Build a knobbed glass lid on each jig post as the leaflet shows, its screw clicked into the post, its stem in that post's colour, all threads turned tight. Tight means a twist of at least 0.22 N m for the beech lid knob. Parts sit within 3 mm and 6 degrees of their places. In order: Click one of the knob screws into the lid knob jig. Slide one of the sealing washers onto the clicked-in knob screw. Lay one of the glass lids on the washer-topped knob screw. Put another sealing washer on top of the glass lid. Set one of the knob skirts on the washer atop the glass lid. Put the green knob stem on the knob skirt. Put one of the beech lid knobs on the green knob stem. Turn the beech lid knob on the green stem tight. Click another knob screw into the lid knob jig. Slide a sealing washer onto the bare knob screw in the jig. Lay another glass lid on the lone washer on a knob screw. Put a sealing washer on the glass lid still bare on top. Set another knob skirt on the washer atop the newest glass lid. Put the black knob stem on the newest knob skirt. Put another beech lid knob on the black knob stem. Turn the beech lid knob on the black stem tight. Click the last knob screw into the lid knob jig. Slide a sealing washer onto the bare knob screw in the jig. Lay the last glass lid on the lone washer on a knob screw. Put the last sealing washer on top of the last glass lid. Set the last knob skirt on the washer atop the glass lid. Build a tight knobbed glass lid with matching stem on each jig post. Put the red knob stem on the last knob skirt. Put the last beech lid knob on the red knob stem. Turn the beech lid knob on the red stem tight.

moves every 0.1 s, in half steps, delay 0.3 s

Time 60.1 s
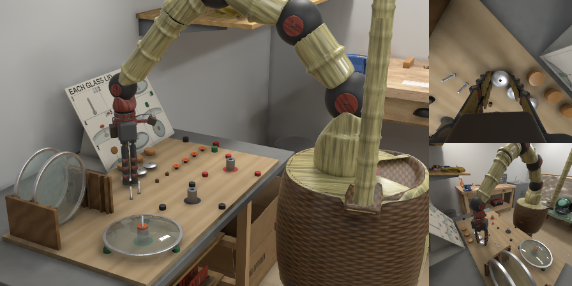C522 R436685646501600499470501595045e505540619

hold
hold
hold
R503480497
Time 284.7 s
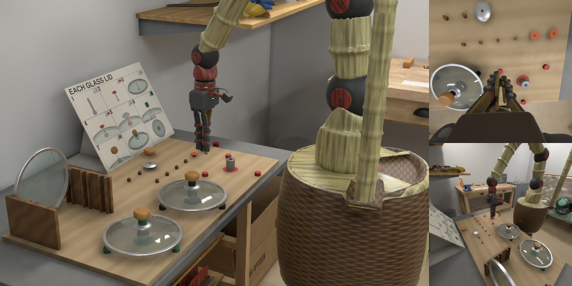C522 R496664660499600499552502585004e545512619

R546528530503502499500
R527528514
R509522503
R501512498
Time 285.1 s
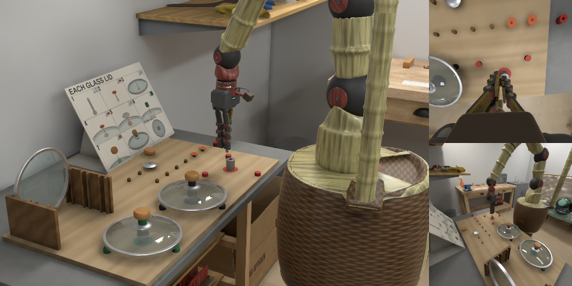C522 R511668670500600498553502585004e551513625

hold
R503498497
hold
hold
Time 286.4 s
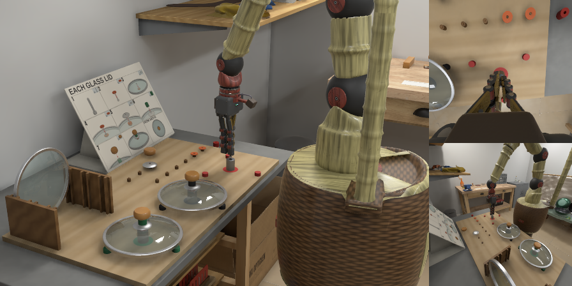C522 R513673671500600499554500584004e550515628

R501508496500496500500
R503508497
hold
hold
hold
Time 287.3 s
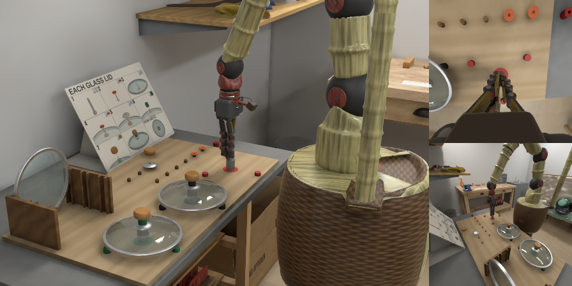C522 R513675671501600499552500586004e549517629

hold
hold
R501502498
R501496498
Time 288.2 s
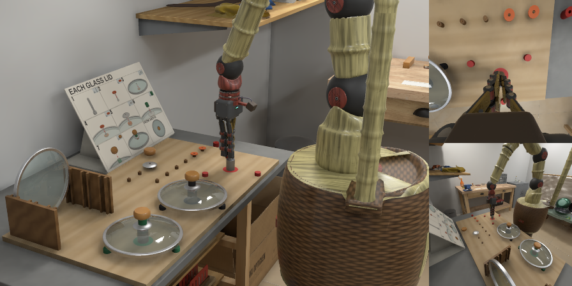C522 R513675671501600499552500586004e549517629

hold
hold
hold
R503498497
hold
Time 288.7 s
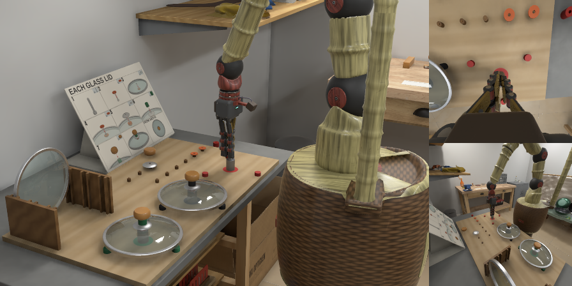C522 R513675671501600499552500586006e549517629

hold
hold
hold
R501478498
R498460499500500500520
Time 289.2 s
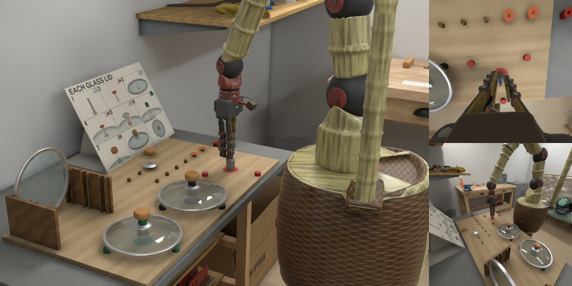C522 R513675671501600499552500586018e549516629

R488444508
R475446521500498500500
R452462542500496500500
R437486555500496500500
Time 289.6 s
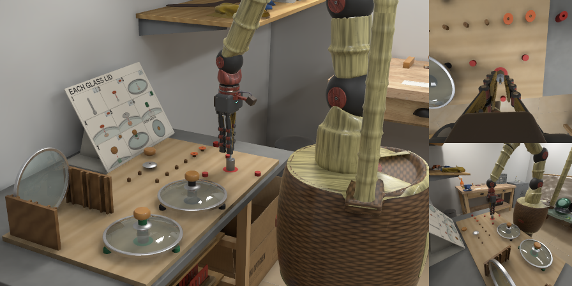C522 R513670671501600499552500586018e551514627

R427512565500496500500
R426528566500496500500
R433540558499496502500
R441544551501496503500
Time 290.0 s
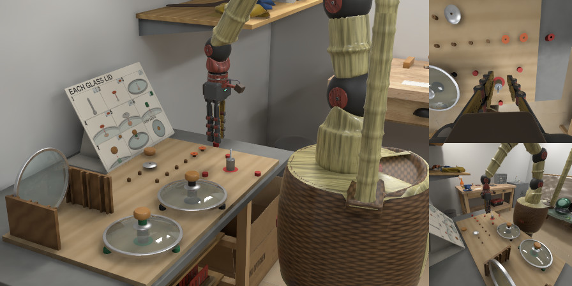C522 R502664681501600499550500587037e548514629

R456544539503496503500
R469540527
R482532515
R492522505
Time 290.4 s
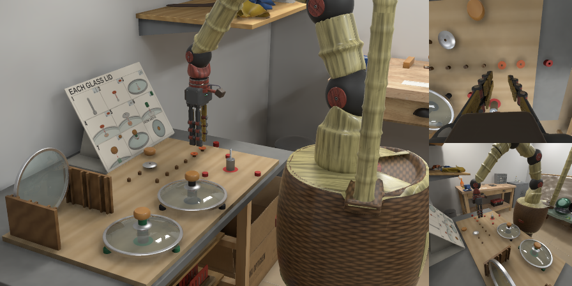C522 R488673693501600498547501588038e537526640

R500510500
hold
hold
hold
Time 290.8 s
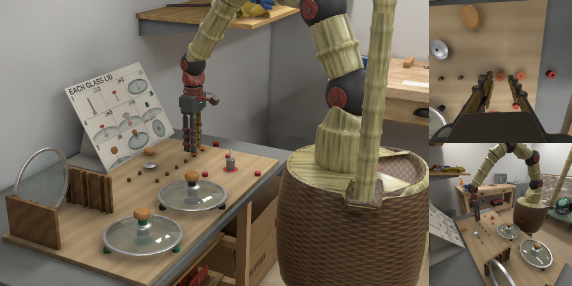C522 R484680696500600499547501588038e533533644

R501508498
R501516498
R501518496
R501510498
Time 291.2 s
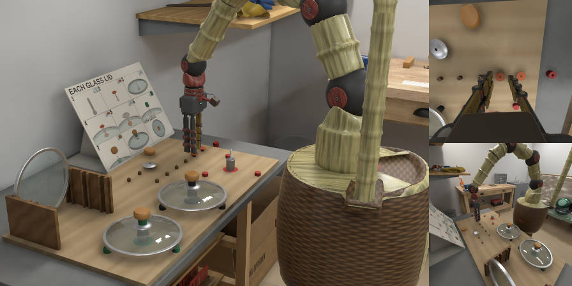C522 R484680696500600499547501588038e533533644

R501504496
hold
hold
R503496499500500500481
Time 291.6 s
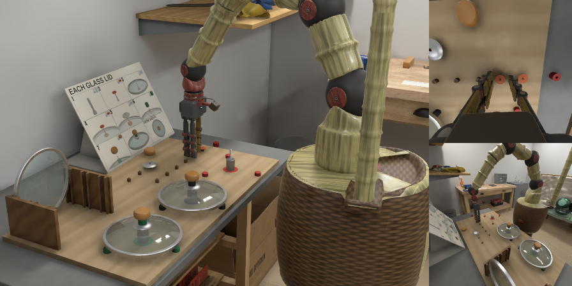C522 R484684696500600499547501588038e531536645

hold
hold
hold
hold
hold
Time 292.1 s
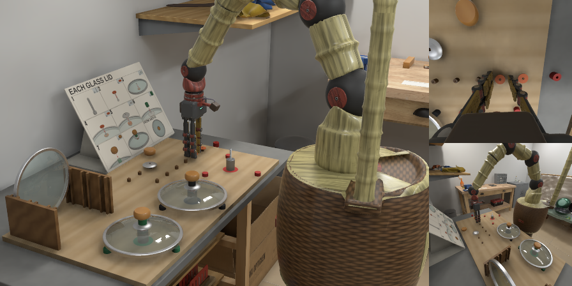C522 R484684696500600499547501588038e531536646

hold
hold
R501496498500500500494
hold
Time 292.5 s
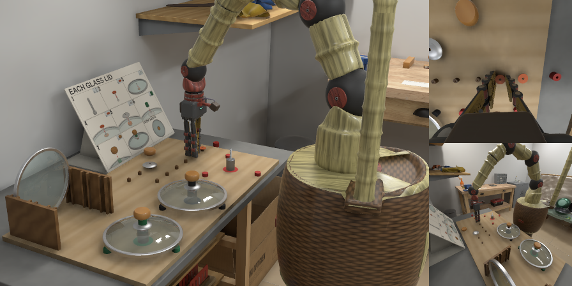C522 R484684696500600499547501588024e531536646

hold
hold
hold
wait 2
R504480495
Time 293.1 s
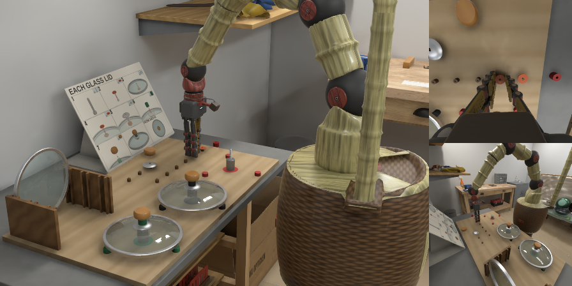C522 R484684696500600499547501588023e531536646

R507460492
R523442479
R542438462
R560440448
R569446440
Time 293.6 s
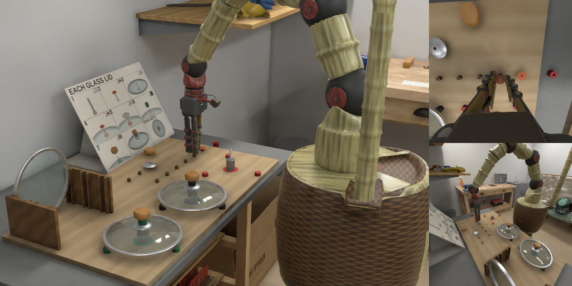C522 R485679695500600499547501588023e533533644

R574456434
R574464434
R569474440
R560484448
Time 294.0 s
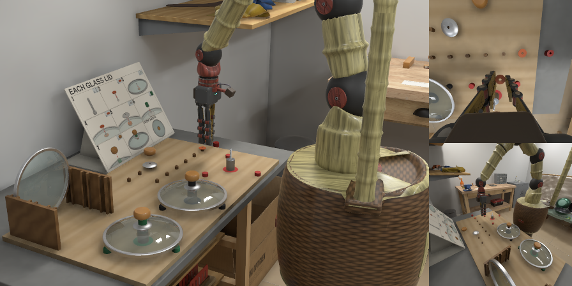C522 R498668685499600500547501588023e543520635

R547498460
R533508469
R519516484
R507518494
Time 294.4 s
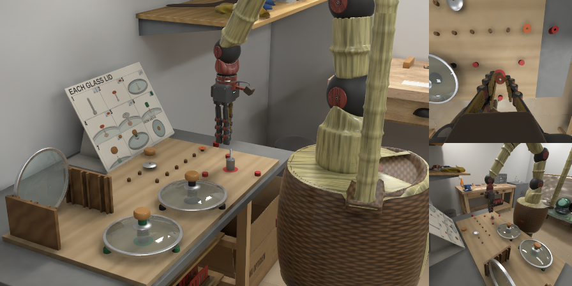C522 R511664673500600499547501588023e553512625

R503512497
hold
hold
hold
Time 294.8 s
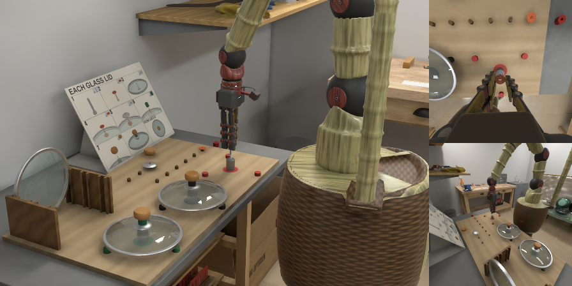C522 R514668670501600499547501588023e553512625

hold
R501502498
R501506498
R501508498
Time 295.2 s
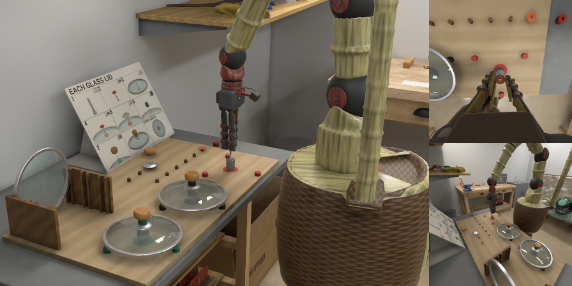C522 R514667670500600499547501588023e553512625

R501506498
hold
hold
hold
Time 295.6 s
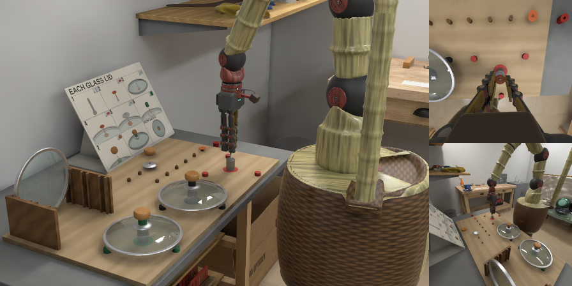C522 R514669670500600499547501588023e553513626

hold
R501508498
R501518498
R501526498
R501524498
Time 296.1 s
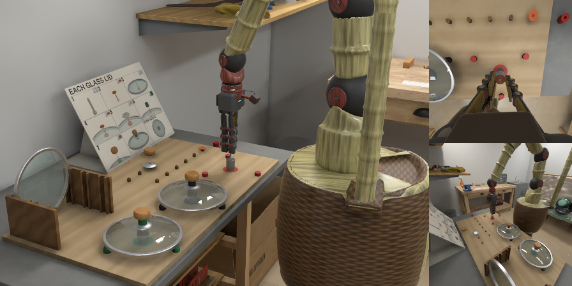C522 R514670670500600499547501588023e552513626

R501518496
R503512497502500501512
R503504499
hold
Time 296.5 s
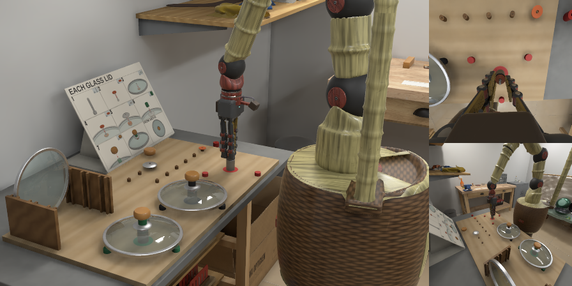C522 R514675670501600499547501588023e550516629

R501496498500500500500
hold
hold
hold
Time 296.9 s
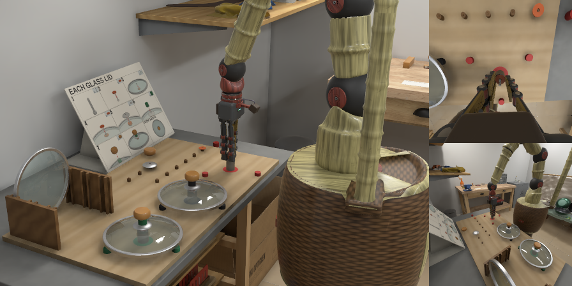C522 R514677670500600499547500588024e549517629

hold
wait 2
R500478496
R496456494500500500495
R478434483
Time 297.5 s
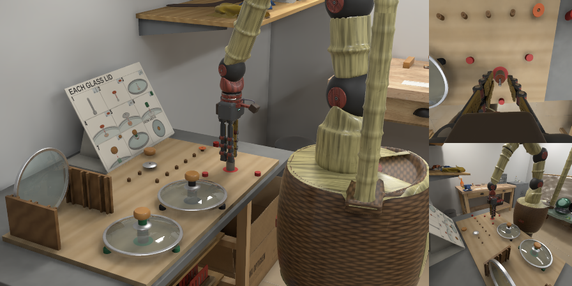C522 R514677670500600499547501588035e549517629

R460426470
R439426456500498500500
R425432449498494499500
R418442444498488499500
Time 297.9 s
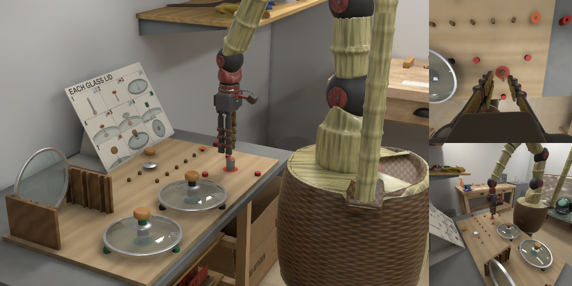C522 R510665667500600500547500588035e552511622

R415448443497482501500
R413452442497478501500
R413456440497476501500
R412460439499472502500
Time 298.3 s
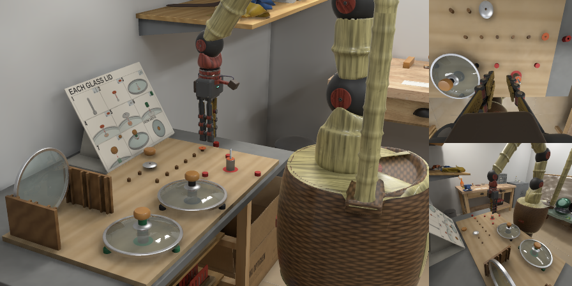C522 R493653656501600500540500592030e550507613

R412462439499468502500
R410464439497466501500
R407466440497466501500
R410470439497466501500
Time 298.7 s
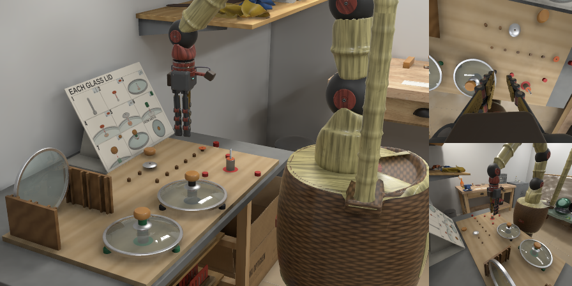C522 R475645644501600500521500598030e545507607

R410470439499464502500
R410472439499462502500
R410472439499462502500
R410476439497460501500
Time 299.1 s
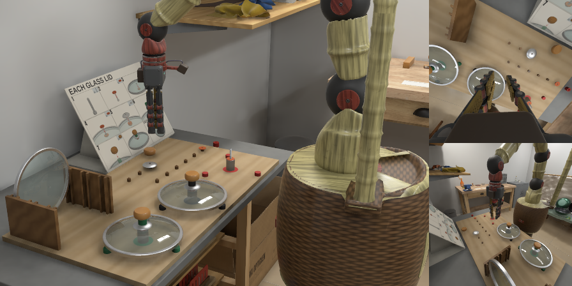C522 R458639633502600500499500600030e538508604

R409476441497460501500
R409478441499460502500
R409478441499458502500
R412482439499458502500
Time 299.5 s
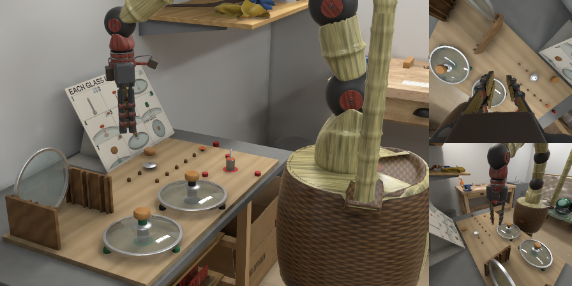C522 R438634619502600500471501596030e528512600

R409484441499458502500
R409486441499456502500
R410488439497456501500
R415492443497458503500
